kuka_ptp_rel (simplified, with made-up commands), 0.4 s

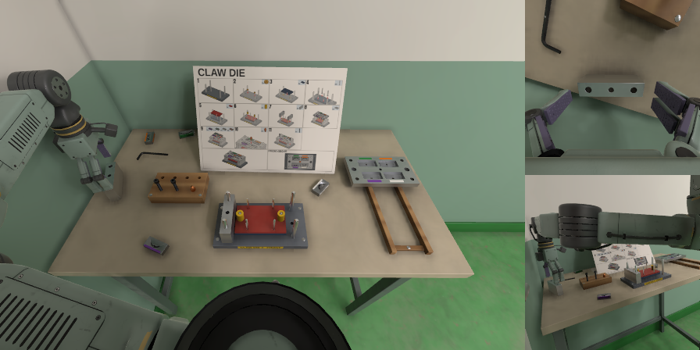R joints -83 98 88 74 83 94 79, 657 434 68, 0 0 -100, -94 -33 0, 120. Torso joints 617. Base. Head 0 49. Camera 234 0 544, 66 0 -76, 0 -100 0

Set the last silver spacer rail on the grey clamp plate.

PTP_REL {A1 0.45, A2 -2.13, A3 2.02, A4 0.11, A5 1.91, A6 -2.17, A7 0.07}
